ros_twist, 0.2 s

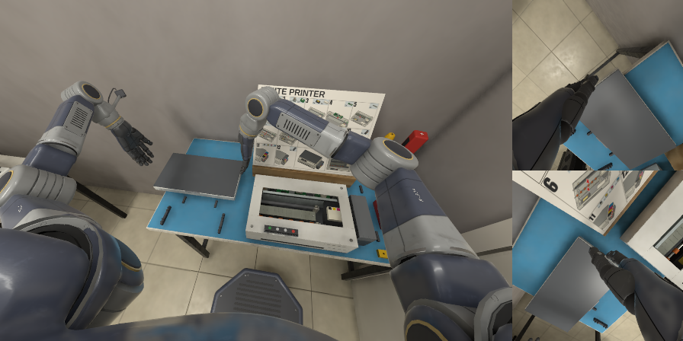R 505 176 993, 1 87 -50, 0 -50 -87, 32, tips 66 95 79, 26 138 102, 4 147 109, -17 137 106, -38 118 91. L 507 449 963, -1 -87 -50, 0 -50 87, 29, tips 56 -104 74, 26 -144 97, 4 -153 102, -17 -145 98, -39 -120 89. Base. Camera 108 13 1430, 59 9 -80, 15 -99 0

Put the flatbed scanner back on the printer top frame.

right_twist: {linear: {x: 0.000, y: 0.000, z: 0.000}, angular: {x: 0.00, y: 0.00, z: 0.00}}
right_gripper: {position: 0.030}
right_thumb: {thumb_x: 0.000, thumb_y: 0.000, thumb_z: 0.000}
right_index: {index_x: 0.001, index_y: 0.012, index_z: -0.010}
right_middle: {middle_x: -0.001, middle_y: 0.025, middle_z: -0.026}
right_ring: {ring_x: -0.002, ring_y: 0.026, ring_z: -0.022}
right_little: {little_x: 0.000, little_y: 0.000, little_z: 0.000}
left_twist: {linear: {x: 0.000, y: 0.000, z: 0.000}, angular: {x: 0.00, y: 0.00, z: 0.00}}
left_gripper: {position: 0.028}
left_thumb: {thumb_x: 0.003, thumb_y: 0.001, thumb_z: -0.001}
left_index: {index_x: 0.000, index_y: 0.000, index_z: 0.000}
left_middle: {middle_x: 0.000, middle_y: 0.000, middle_z: 0.000}
left_ring: {ring_x: 0.000, ring_y: 0.000, ring_z: 0.000}
left_little: {little_x: 0.000, little_y: 0.000, little_z: 0.000}
cmd_vel: {linear: {x: 0.000, y: 0.000}, angular: {z: 0.00}}
